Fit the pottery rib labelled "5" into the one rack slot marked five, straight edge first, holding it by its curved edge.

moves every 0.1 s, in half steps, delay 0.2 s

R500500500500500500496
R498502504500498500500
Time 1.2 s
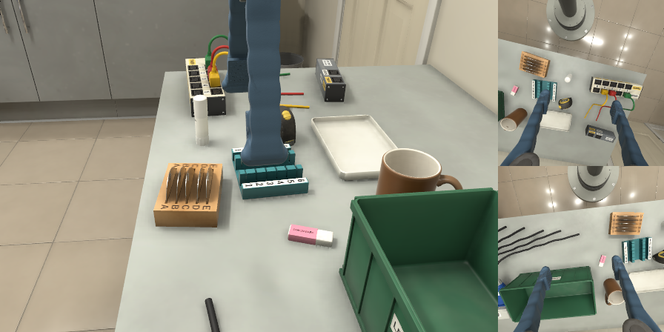C533 R500542336500600500484500599124e453486268 L473530444500600500484500599124e404475490

R495506512502492498484
R488512527504484496500
R483520545509474493470
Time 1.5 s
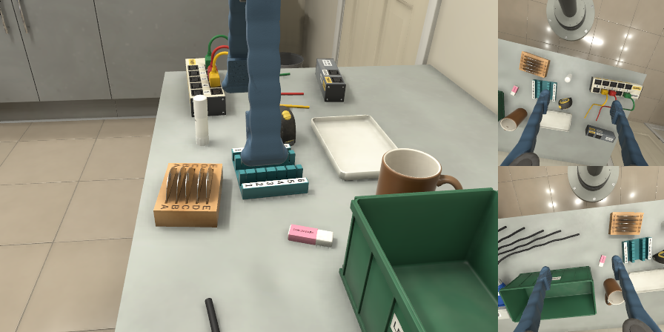C533 R500542337500600500483500599124e453486268 L473530444500600500484500599124e404475490

R476528560511466491500
R471534572513460489485
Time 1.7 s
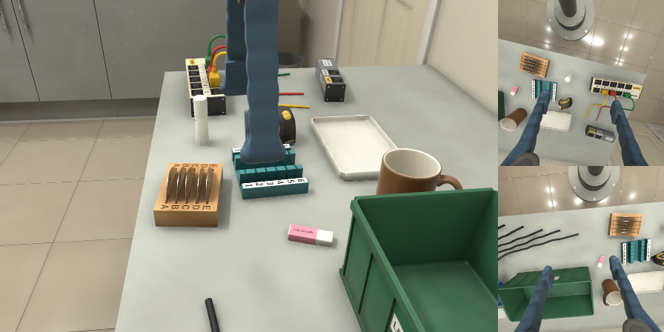C533 R499543339501600501479499598103e453488269 L473530444500600500484500599124e404475490

R468538580515456487500
R466538584517452487485
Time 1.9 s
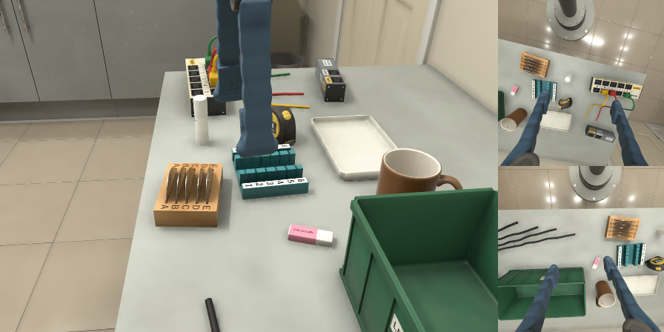C533 R498545343503600504470497595088e453490270 L473530444500600500484500599124e404475490

R466538586517452487500
R464538586517452487485
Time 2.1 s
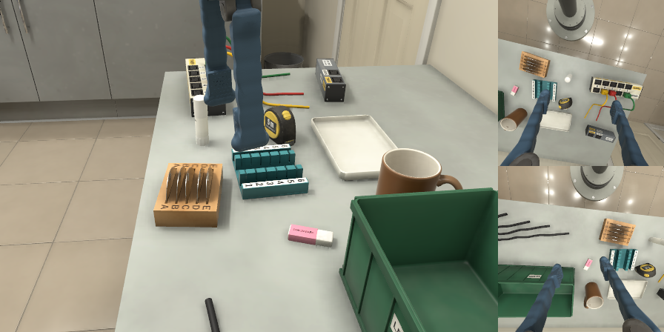C533 R495548350506599509459495591073e452494271 L473530444500600500484500599124e404475490

R464540588517452487500
R464540586517452485485
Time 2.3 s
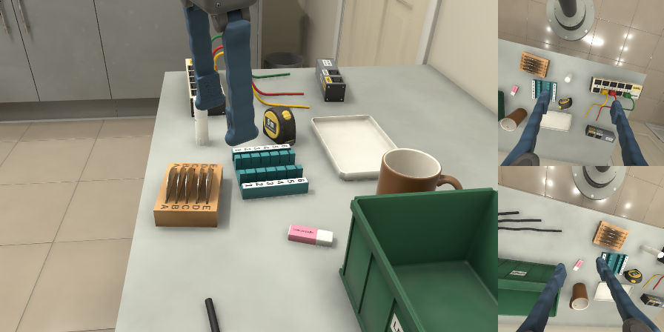C533 R492551356508599514447492584058e452498272 L473530444500600500484500599124e404475490

R464540586517452485500
R464540584517452485485e490560527
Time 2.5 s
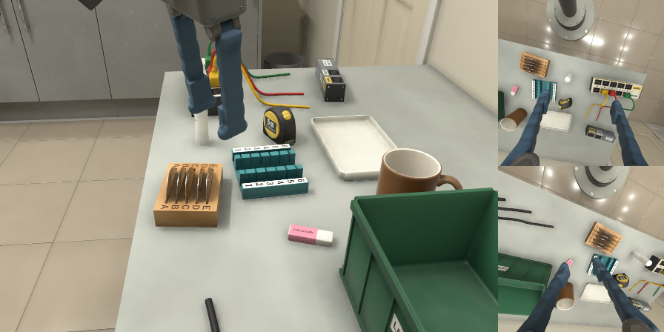C533 R490554363509598519436491576043e452501274 L473530444500600500484500599124e404475490

R464542584515450487500
R464544582515450487487
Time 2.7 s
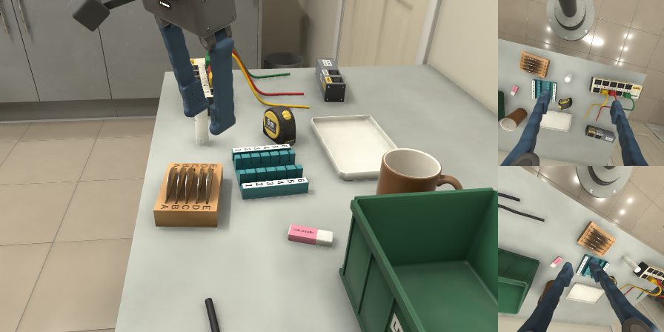C533 R487557369510596524426491567028e451506276 L473530444500600500484500599124e404475490

R466546582517452487500
R466550580517452487500
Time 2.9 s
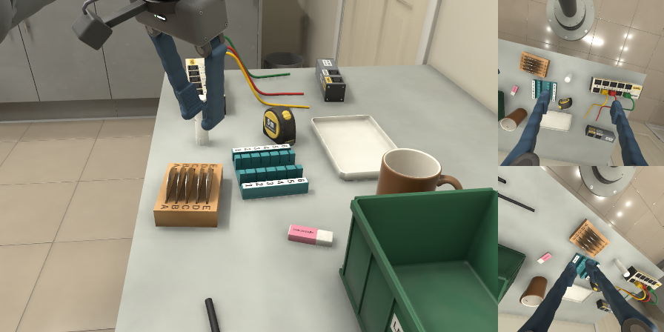C533 R484561376509595529418491556014e451510279 L473530444500600500484500599124e404475490

R467556576517452485500
R467560572517452485500
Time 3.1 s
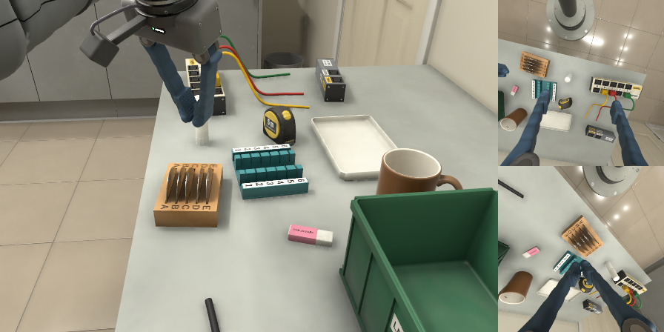C533 R481564382508594535411491544002e450514282 L473530444500600500484500599124e404475490

R469566566517452485500
R472570558515454487500
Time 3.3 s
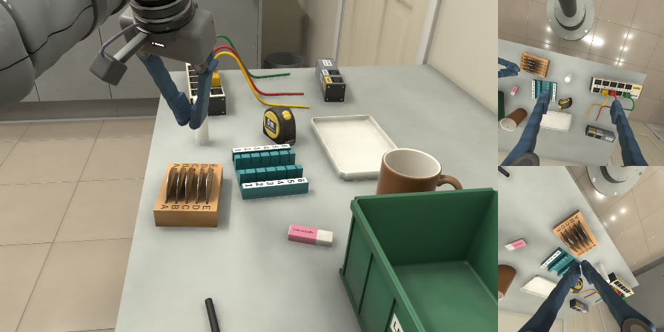C533 R479569388507592539406493532002e448519284 L473530444500600500484500599124e404475490

R479574545515458489500
R484572529511468491500
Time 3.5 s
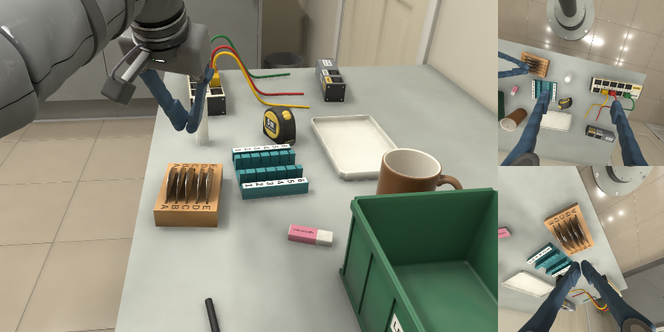C533 R476574393504590544402495519002e446523286 L473530444500600500484500599124e404475490

R491564515509478493500
R495554508
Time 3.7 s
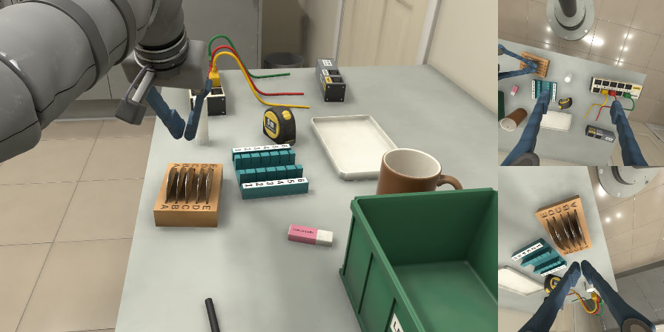C533 R475579397501588548400497508002e444527288 L473530444500600500484500599124e404475490

R498538502
hold
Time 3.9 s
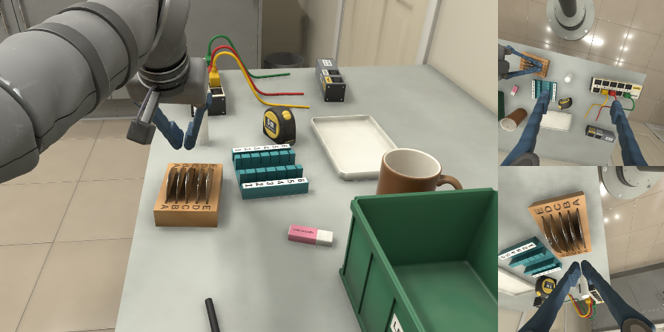C533 R474584398500587549400499502002e443529288 L473530444500600500484500599124e404475490

hold
hold
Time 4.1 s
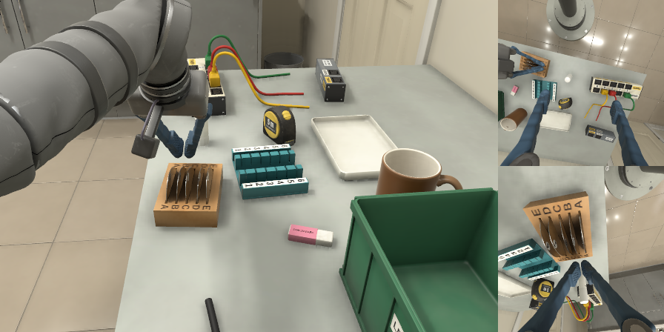C533 R474588398500587550400500501002e442530288 L473530444500600500484500599124e404475490

hold
R500502500
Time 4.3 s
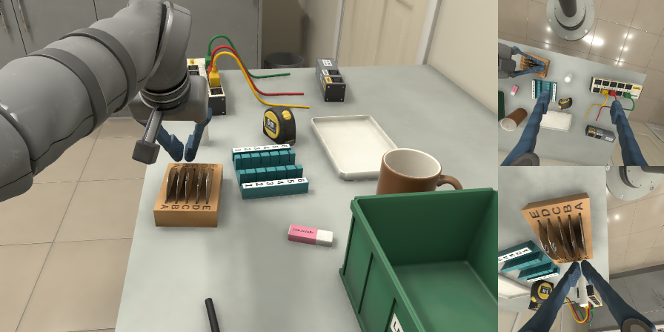C533 R474588398500586550400500501002e442530288 L473530444500600500484500599124e404475490

R500508498
R502514494
R503516492
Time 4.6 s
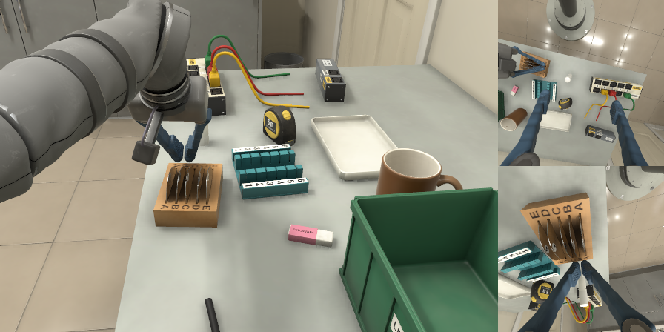C533 R474588398500586550400500501002e442530288 L473530444500600500484500599124e404475490

R501514490
R501510488
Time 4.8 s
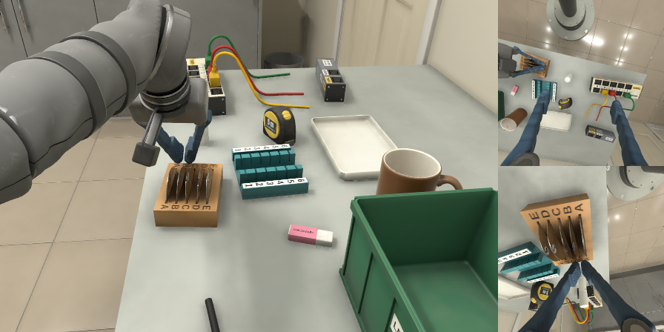C533 R474589398500587550400500501002e441530288 L473530444500600500484500599124e404475490

R501508488
R501504490
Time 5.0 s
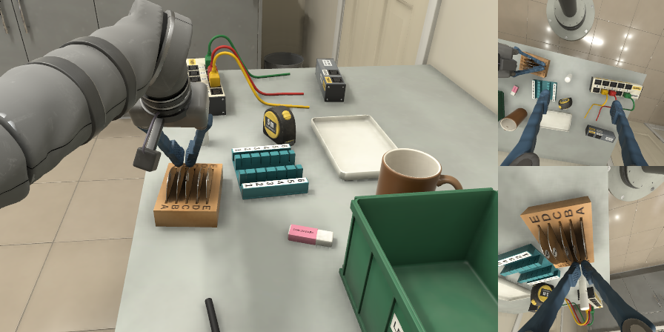C533 R474590397500587550400500501002e441531287 L473530444500600500484500599124e404475490

R501502492
hold
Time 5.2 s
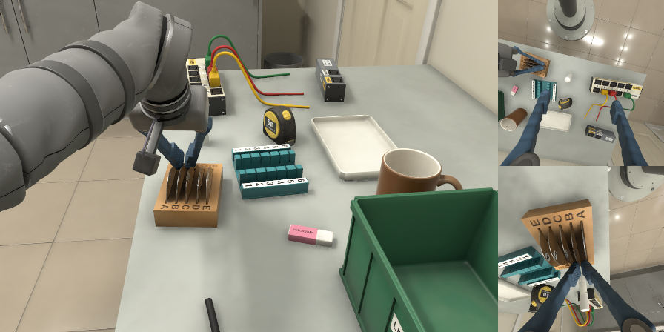C533 R474591396500586550400500501002e440531287 L473530444500600500484500599124e404475490

hold
hold
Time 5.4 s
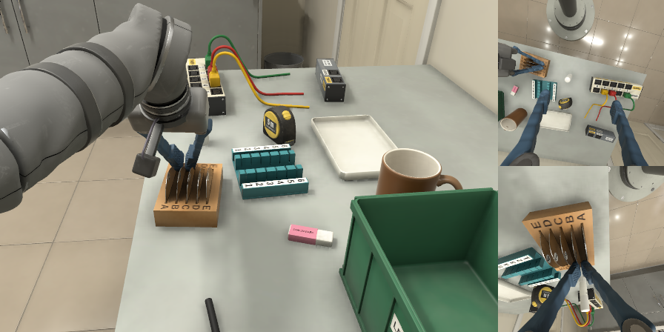C533 R474591396500586550400500501002e440531286 L473530444500600500484500599124e404475490

R500502498498500500495
hold
